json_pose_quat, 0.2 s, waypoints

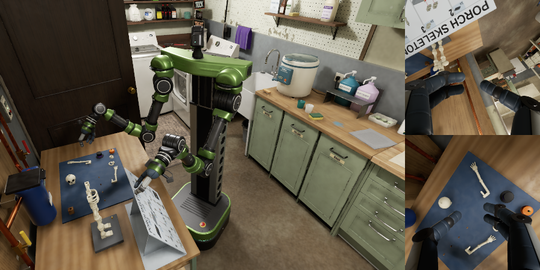R 490 -539 204, 26 -24 -94, -95 -25 -19, 39, tips 0 -29 145, 12 28 147, -12 28 147. L 724 165 393, 66 -34 -67, 71 57 41, 24, tips 0 21 130, 12 -20 130, -12 -20 130. Base. Camera 1124 692 1069, -71 -43 -55, -52 85 2
{"right": {"position": [0.490, -0.539, 0.204], "rotation": [0.015, 0.770, -0.613, 0.178], "gripper": 0.039, "thumb": [0.000, -0.029, 0.145], "index": [0.012, 0.028, 0.147], "middle": [-0.012, 0.028, 0.147]}, "left": {"position": [0.724, 0.165, 0.393], "rotation": [0.406, 0.461, 0.789, 0.020], "gripper": 0.024, "thumb": [0.000, 0.021, 0.130], "index": [0.012, -0.020, 0.130], "middle": [-0.012, -0.020, 0.130]}, "base": [0.000, 0.000, 0.000]}

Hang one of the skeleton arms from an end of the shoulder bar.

{"right": {"gripper": 0.040}, "left": {"position": [0.717, 0.079, 0.383], "rotation": [0.392, 0.534, 0.749, 0.013], "index": [0.012, -0.019, 0.130]}}
